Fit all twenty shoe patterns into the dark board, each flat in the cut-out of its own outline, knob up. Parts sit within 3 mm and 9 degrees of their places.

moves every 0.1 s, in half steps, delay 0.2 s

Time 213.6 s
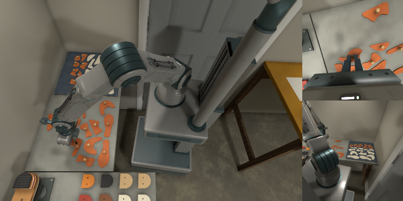C557 R418707322480598502512500599011e487583326

R495500619502524500500
R495498617502524500500
R495498617500524500500
R495500619500522500500e475496554
R495500619500522500500
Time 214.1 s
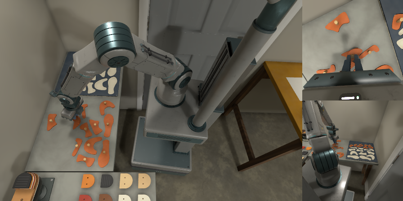C557 R417707353482598507533500595011e480579340

R495500617500524500500
R495500617500524500500
R495500617502524501500
R495500617502522501500
R495500617500522500500
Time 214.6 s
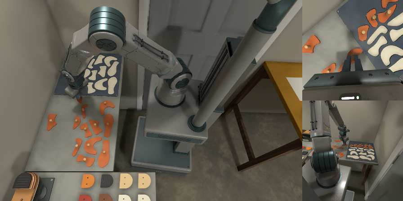C557 R415707386484598510553500585011e472579358

R495500617500524500500
R495500617500524500500
R494500615500524500500e475524550
R495500619500524500500e475526550
R495500617502522500500
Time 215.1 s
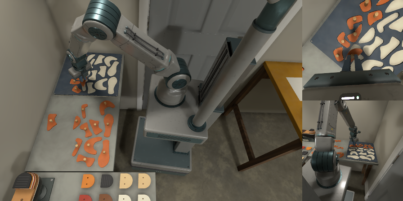C557 R414707413486598514568500573011e467582370

R495498617502522500500
R495500617500524500500
R497500616500524502500
R495502611500522502500
R495502600500522502500
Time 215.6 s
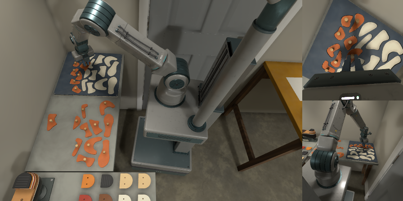C557 R413707444490598516582499557011e460590384

R496506580500522500500
R498506558502520500500
R500508533502514500500
R500506516500508500500
R500506506
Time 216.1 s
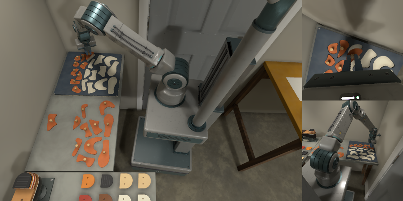C557 R412708467493598518592499540011e456600396

hold
hold
hold
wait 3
R502512500
R502522500
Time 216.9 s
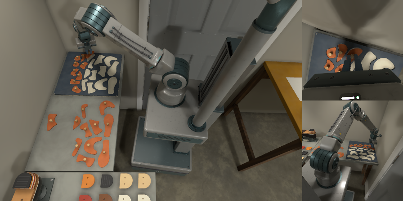C557 R412709469493598519593499537011e456602398

R502528500
R500526500e491518498
R500520498
R500514498500500500517
hold
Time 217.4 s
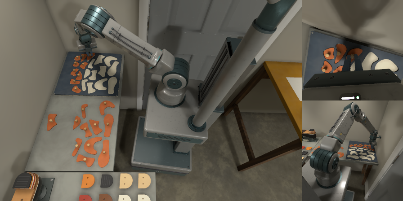C557 R412714469493598519593499537011e454605398

R500502502
hold
hold
hold
R500486500
R501470498
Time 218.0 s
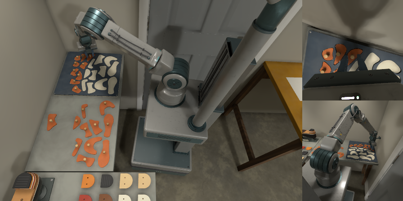C557 R412716469493598519593499537028e454606398

R502462491500494500500
R501464479498488500500
R501474456496482499500
R506486434495478497500
R509496413495474497500
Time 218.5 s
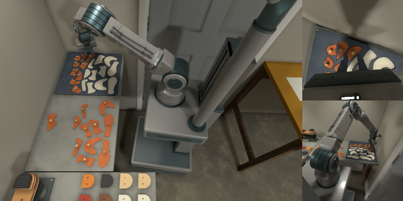C557 R412708466492598517591500542028e456601397

R511498398495474497500
R512498392495474497500
R512500392497474497500
R510500394497474497500
R510500392495474497500e516474449
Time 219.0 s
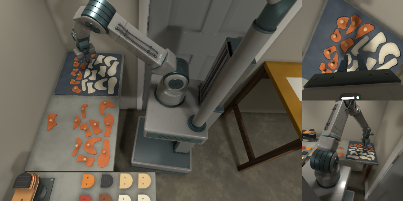C557 R415707442491599512579500561028e461591387

R512500392495474495500e516476449
R512500392497474495500
R510500392497474495500
R512500394497474495500
R512500392497474495500
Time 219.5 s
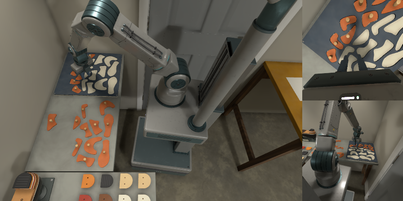C557 R418707412493600506561499580028e466582372

R510500392497474497500
R512500392497474497500
R510500394497476495500
R512502400497476495500
R509506407497474495500
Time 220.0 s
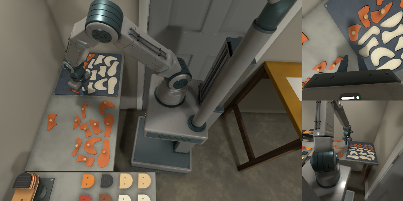C557 R420707384496600503541499591028e471579360

R508512426497476495500
R505514447499478496500
R502514468500484498500
R502510485500492498500
R501506496498496499500
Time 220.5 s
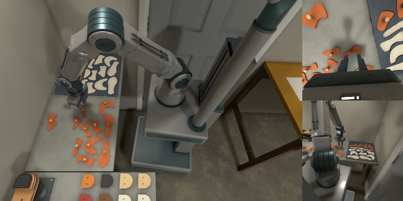C557 R422710367499600501523500597028e472580354

R500504500
R500502500
hold
hold
hold
R499510502e496508491
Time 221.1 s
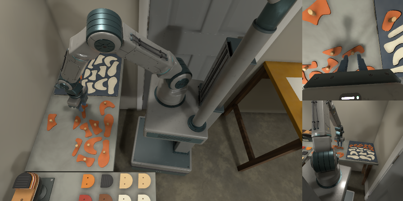C557 R422711366500600500520500598028e471581354

R498520500e489516490
R498526499e486518495
R500522500e486514502
R500516500e490510502
R500512500e492508502
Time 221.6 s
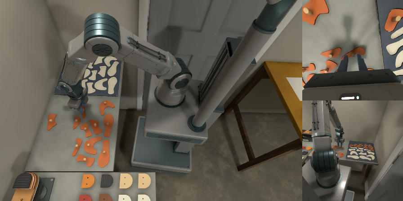C557 R422715366500600500520500598028e470583352

Re496504501
hold
R500500500
R500500500500500500472
hold
hold
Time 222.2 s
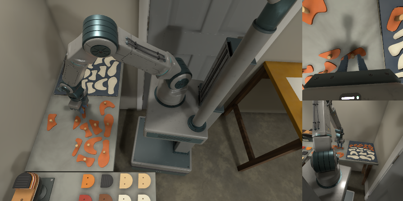C557 R422717366500600500520500598028e468585353

hold
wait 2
R500482500
R500466502
R500456508
R497458519
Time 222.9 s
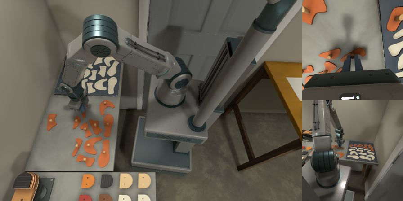C557 R422716366500600500520500598011e469584353

R491470539
R489484561
R484494583
R481498596
R483500601
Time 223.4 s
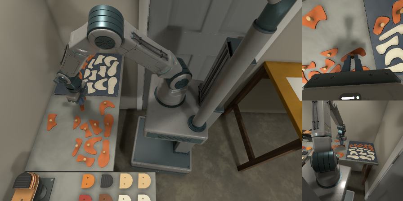C557 R420707373500600500520500598011e472580357

R482502600
R482502593
R483504587502500501500
R487504569
R492506550
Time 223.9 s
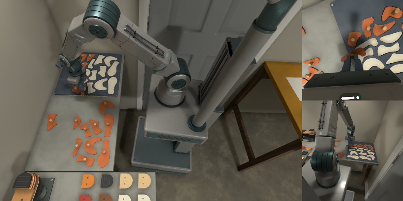C557 R415707400500600500520500598011e466583374

R495508528
R497508513
R497504505
hold
R500502500
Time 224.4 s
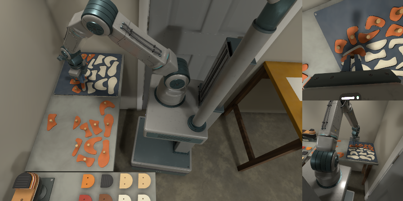C557 R414709410499600501520500598011e464585378

hold
hold
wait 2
R500510500
R502520500500498498500
R500526500
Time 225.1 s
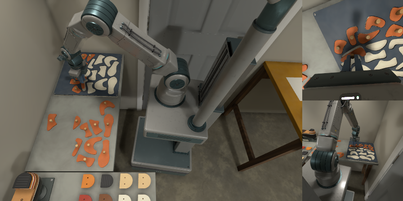C557 R414710410499600501520500598011e464586378

R500524500
R500518500
R500514500500500502517
R500508500
hold
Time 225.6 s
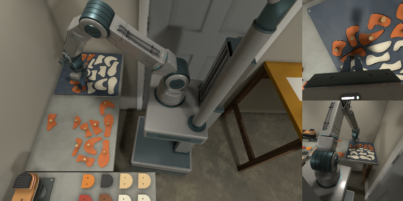C557 R414715410500600500519500598011e461589379

hold
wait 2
R500484500e506492490
R500468498
R502458491
R503462479500496498500
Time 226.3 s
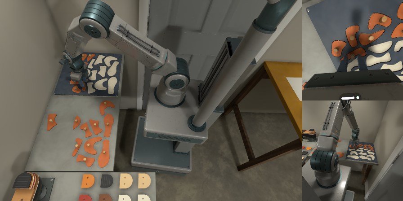C557 R414715410499600501519500598028e461589379

R501474456500494498500
R503486431500492500500
R505494408500492500500
R508498395500492500500
R507500389500492500500
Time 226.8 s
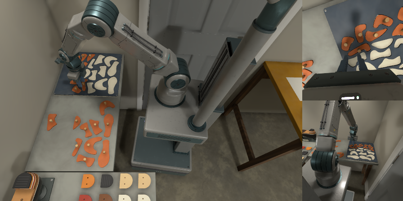C557 R414707401500600500516500599028e466583373

R508500386500492500500
R508500386498492499500
R509502388498490499500e517500438
R506504395500490500500
R506506403500492500500
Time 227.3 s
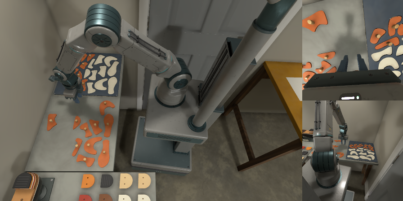C557 R416707373500600500508500600028e470581358

R505510424500494500500
R505514445500494500500
R502514467500494500500
R500510484
R499506496
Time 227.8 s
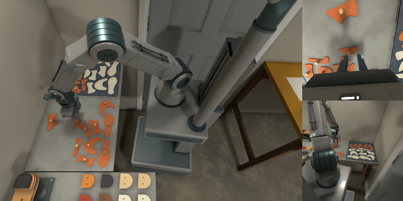C557 R417709351500600500501500600028e473583345

R500504500
hold
hold
hold
R500510500
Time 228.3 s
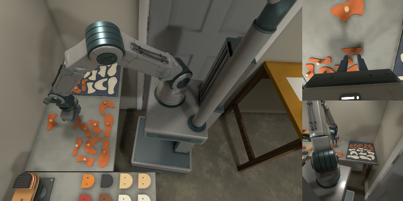C557 R417711348500600500500500600028e472584344

R500520500
R500528500
R500526500
R500520500
R500512500
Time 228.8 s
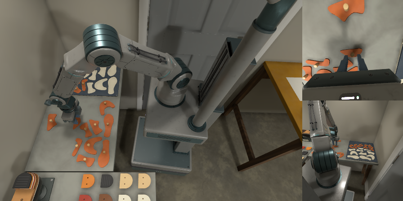C557 R417715348500600500500500600028e470586344

hold
hold
R500500502500500500472
hold
R500500500
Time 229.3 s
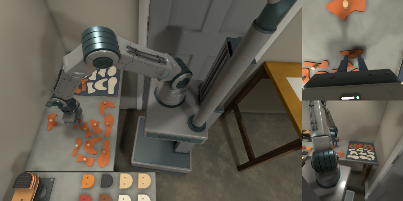C557 R417717348500600500500500600028e469588344

hold
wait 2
R500482500
R500466502
R501454510
R500458523
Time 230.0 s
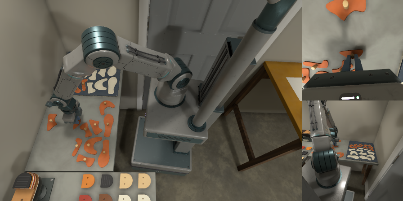C557 R417716348500600500500500600011e469587344

R497470544
R497484569
R497494594
R497500608
R496500613e482500560
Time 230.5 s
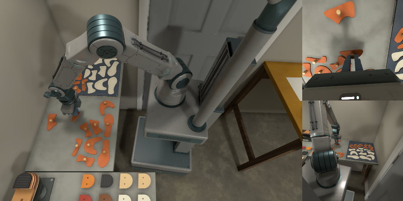C557 R417708357500600500500500600011e472581350

R496500613e484502560
R496500613500500500500e485504562
R496500614e486506566
R496500614e486508566
R496500614e488512565
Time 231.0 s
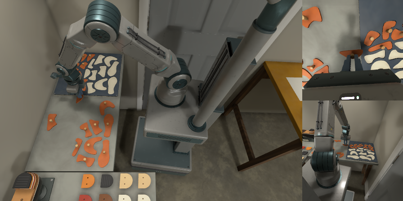C557 R416708386500600500500500600011e468581366

R496500613e488514565
R496500613e490518565
R496500606e491518560
R498504598e492522556
R497504577e493518545
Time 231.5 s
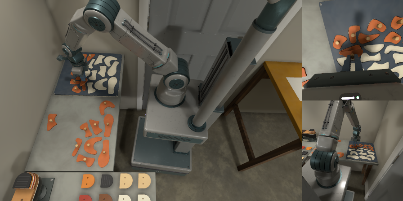C557 R415707415500600500500500600011e465584383

R498506558e492518535
R498506533e495512520
R500508515e496508509
R499506504e497506503
hold
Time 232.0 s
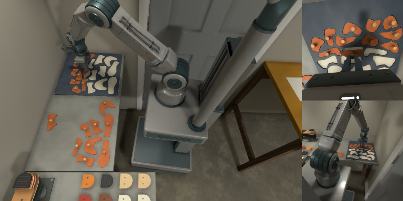C557 R415709434500600500500500600011e463589394

hold
R500500500
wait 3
R502510500
R502522500
R502528500
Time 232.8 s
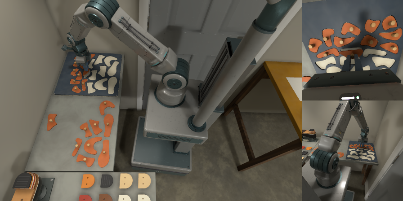C557 R415710434500600500500500600011e463590394

R500524500
R500518500
R500512500498500500517
R500506500
R502504500500500500500
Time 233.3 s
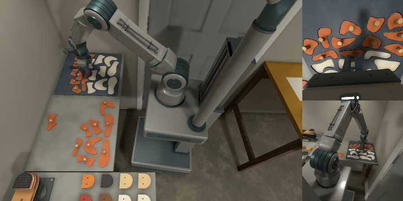C557 R415716434500600500500500600011e461593396

hold
hold
R500498500
hold
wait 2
R500484500
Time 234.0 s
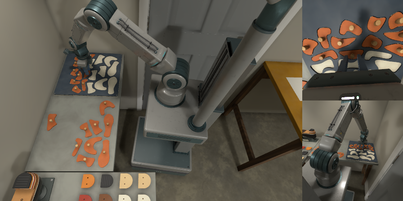C557 R415716434500600500500500600028e461593396

R500468498
R500458492500492500500
R501462481500482500500
R503474456500472500500
R506486433500468500500
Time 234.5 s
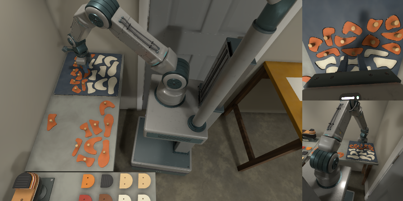C557 R415710433500600500496500600028e463590395

R508494409500464500500
R509498397500462500500
R509500390500462500500
R509500390500464500500e510482444
R509500388500464498500
